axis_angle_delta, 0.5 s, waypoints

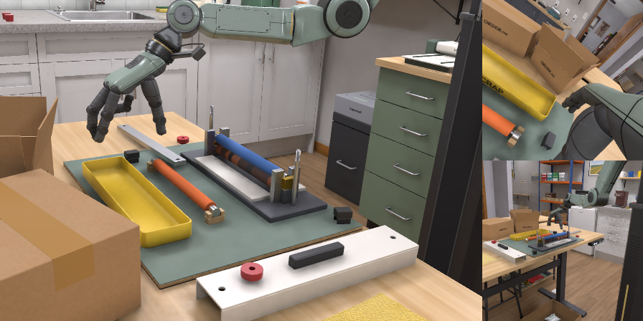R 740 26 78, 3 3 -100, 93 36 4, 115, tips 19 -13 147, 31 126 149, 8 126 150, -13 48 80. Base. Camera 714 1079 421, -19 -91 -36, -98 18 5

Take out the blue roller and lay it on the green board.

position: -2.8 1.4 0.6; gripper: 10.1; thumb: 0.0 1.3 0.2; index: 0.0 -0.8 0.1; middle: 0.0 -0.7 0.0; ring: 0.0 0.0 0.0
base: 0.0 0.0 0.0
